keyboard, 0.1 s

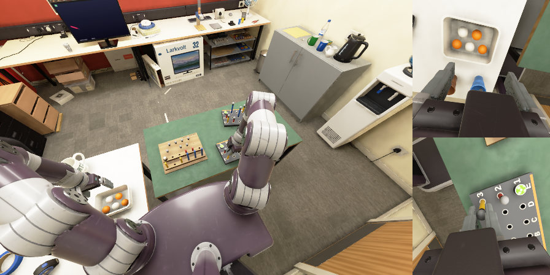R 151 817 428, -22 97 -5, -20 1 98, 17. L -514 708 168, 0 100 0, 92 0 38, 94. Base. Camera 1699, 0 83 55, 100 0 0

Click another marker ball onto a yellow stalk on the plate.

R> f3 x17
